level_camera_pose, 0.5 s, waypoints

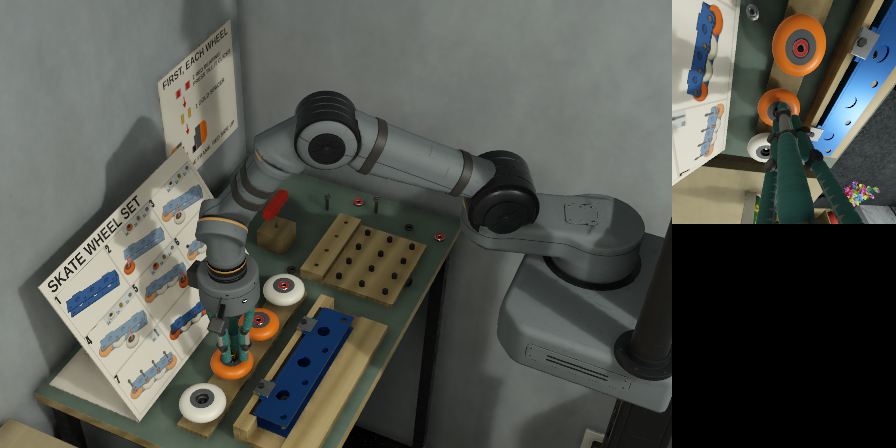R -162 1233 1072, 0 100 0, 82 0 58, 18. Base. Camera 1304, 1 66 75, 100 -1 0
R459808518500600500582500558018 B500500500

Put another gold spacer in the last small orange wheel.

R460810518500600500582500558000
